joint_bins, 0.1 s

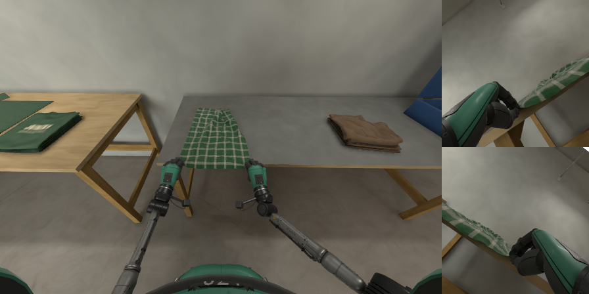R joints 9 24 -42 77 -111 -37 140, 545 -129 4, 84 12 -53, 53 7 85, 0, tips 15 48 121, 22 55 125, 4 54 124, -12 50 122, -27 52 109. L joints -2 1 2 77 -24 24 24, 551 192 5, 83 -12 -54, -53 8 -84, 0, tips 13 -47 121, 17 -57 125, 4 -55 123, -12 -52 122, -28 -54 109. Torso joints 319. Base. Head 0 42. Camera 107 0 578, 71 0 -71, 0 -100 0

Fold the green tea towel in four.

123 128 136 138 138 139 113 0 128 128 128 128 128 128 128 128 128 128 128 128 128 128 128 124 132 124 139 127 115 133 0 128 128 128 128 128 128 128 128 128 128 128 128 128 128 128 128 128 128 128 128 128
